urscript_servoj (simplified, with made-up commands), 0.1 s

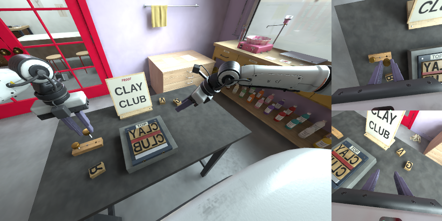R joints 112 78 -117 121 -98 49 15, 491 -284 121, 50 29 -82, 50 -87 0, 54. L joints 87 29 -80 82 -94 98 52, 527 152 119, 1 0 -100, -1 -100 0, 27. Torso joints 363. Base. Camera 145 -35 495, 65 -30 -70, -42 -91 0
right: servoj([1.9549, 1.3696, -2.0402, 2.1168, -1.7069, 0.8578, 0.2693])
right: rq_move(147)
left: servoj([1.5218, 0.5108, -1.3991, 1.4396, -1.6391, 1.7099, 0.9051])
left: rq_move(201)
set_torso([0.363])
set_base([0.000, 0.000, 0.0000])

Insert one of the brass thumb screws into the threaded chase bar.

right: servoj([1.9593, 1.3790, -2.0386, 2.1284, -1.7114, 0.8625, 0.2725])
left: servoj([1.5252, 0.5172, -1.3963, 1.4557, -1.6372, 1.7133, 0.9147])
left: rq_move(225)
set_base([-0.014, 0.000, -0.0002])
